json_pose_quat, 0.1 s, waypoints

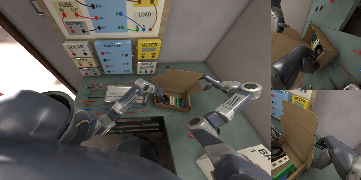R 609 -239 162, 8 46 -89, 78 53 34, 56, tips 13 12 124, 21 82 125, 4 82 126, -12 83 121, -27 85 109. L 499 -1 62, 41 7 -91, -18 98 -1, 3, tips 15 -36 124, 24 -54 125, 5 -55 125, -12 -56 122, -27 -53 109. Base. Head 20 55. Camera 99 24 665, 53 20 -82, 35 -94 0
{"right": {"position": [0.609, -0.239, 0.162], "rotation": [0.069, -0.430, -0.871, -0.227], "gripper": 0.056, "thumb": [0.013, 0.012, 0.124], "index": [0.021, 0.082, 0.125], "middle": [0.004, 0.082, 0.126], "ring": [-0.012, 0.083, 0.121], "little": [-0.027, 0.085, 0.109]}, "left": {"position": [0.499, -0.001, 0.062], "rotation": [0.214, -0.091, 0.972, 0.017], "gripper": 0.003, "thumb": [0.015, -0.036, 0.124], "index": [0.024, -0.054, 0.125], "middle": [0.005, -0.055, 0.125], "ring": [-0.012, -0.056, 0.122], "little": [-0.027, -0.053, 0.109]}, "base": [0.000, 0.000, 0.000], "head": [0.357, 0.968]}

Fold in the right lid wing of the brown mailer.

{"right": {"position": [0.601, -0.219, 0.163], "rotation": [0.093, -0.435, -0.871, -0.208], "thumb": [0.017, 0.011, 0.125], "middle": [0.004, 0.082, 0.125], "little": [-0.028, 0.085, 0.109]}, "left": {"position": [0.499, -0.001, 0.054], "rotation": [0.209, -0.091, 0.974, 0.018], "gripper": 0.000, "thumb": [0.020, -0.071, 0.105], "index": [0.020, -0.036, 0.116], "middle": [0.005, -0.046, 0.120], "ring": [-0.012, -0.050, 0.119], "little": [-0.027, -0.054, 0.109]}, "head": [0.349, 0.968]}
